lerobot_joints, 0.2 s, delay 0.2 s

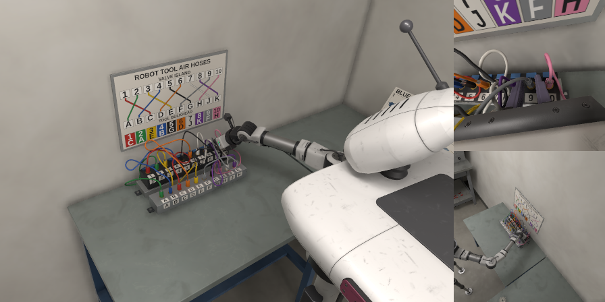R joints 50 87 -93 80 -105 38 18, 986 -49 114, 72 26 -64, 32 -95 -1, 23. Torso joints 620. Base. Camera -145 543 1025, 69 -40 -60, -46 -88 6
{"j1.pos": 50.4, "j2.pos": 87.2, "j3.pos": -93.2, "j4.pos": 80.2, "j5.pos": -105.4, "j6.pos": 37.6, "j7.pos": 18.2, "grip.pos": 21, "t1.pos": 620.5, "forward.pos": 0.0, "left.pos": 0.0, "turn_left.pos": 0.0}

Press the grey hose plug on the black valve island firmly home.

{"j1.pos": 50.2, "j2.pos": 86.5, "j3.pos": -93.7, "j4.pos": 79.9, "j5.pos": -106.1, "j6.pos": 37.0, "j7.pos": 18.3, "grip.pos": 0, "t1.pos": 620.4, "forward.pos": -0.2, "left.pos": 0.1, "turn_left.pos": 0.0}
